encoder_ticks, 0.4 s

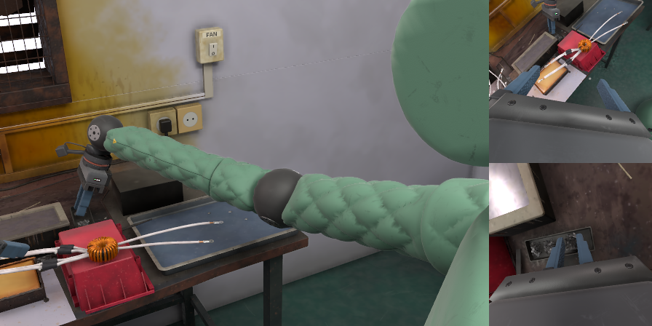R joints 68 19 -38 38 -118 82 -56, 1114 -285 749, 20 37 -91, 88 -47 0, 23. L joints 50 32 -32 113 -110 79 -34, 798 72 990, 38 -68 -62, -91 -17 -38, 110. Torso joints 537. Camera 39 392 1441, 56 -70 -43, -79 -62 -2
2818,2259,1618,2483,710,2981,1413,23,2622,2407,1690,3334,797,2952,1665,110,537

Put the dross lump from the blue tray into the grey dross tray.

2815,2258,1617,2478,710,2974,1409,22,2622,2407,1690,3334,797,2952,1665,110,537
